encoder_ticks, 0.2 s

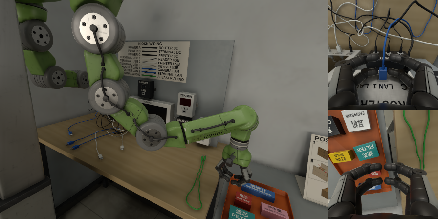R joints 57 7 28 72 133 134 -6, 339 -574 922, 5 0 -100, 17 99 0, 3, tips 19 -9 131, 18 10 130, -18 9 131, -18 -9 130. L joints 14 20 50 41 128 139 23, 604 325 1044, 5 0 -100, 0 100 0, 19, tips 18 18 130, 18 -16 130, -18 -18 130, -18 18 130. Torso joints 816. Base. Camera -247 -582 1336, 85 46 -28, 49 -87 6
2694,2126,2368,2870,3559,3568,1983,3,19,-9,131,18,10,130,-18,9,131,-18,-9,130,2209,2275,2614,2518,3502,3628,2310,19,18,18,130,18,-16,130,-18,-18,130,-18,18,130,816,0,0,2048

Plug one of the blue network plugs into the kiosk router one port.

2695,2124,2369,2872,3558,3570,1981,3,19,-10,130,18,10,130,-18,9,130,-18,-10,130,2210,2273,2618,2517,3500,3632,2307,27,18,20,131,18,-21,131,-18,-21,131,-18,21,131,816,0,0,2048
